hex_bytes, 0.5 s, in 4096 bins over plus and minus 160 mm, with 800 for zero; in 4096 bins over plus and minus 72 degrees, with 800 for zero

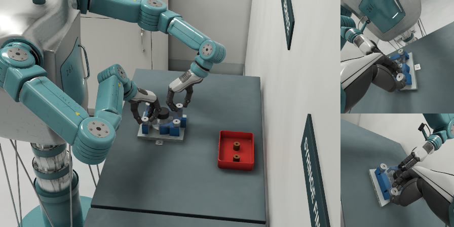R -81 990 1273, 0 100 0, 90 0 43, 21, tips 12 28 124, 25 64 125, 7 65 125. L 36 990 1346, 1 100 1, 93 -1 37, 21, tips 16 -29 124, 24 -66 126, 5 -65 126. Base. Camera 1062, 0 61 80, 100 0 0

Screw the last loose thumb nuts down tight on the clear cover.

7F28087F77F87F84E1B6681C7DD8018028338018018168017FE7FB7F980D7FD4EEB807FE81980180A7D78027FD7F0800800800800
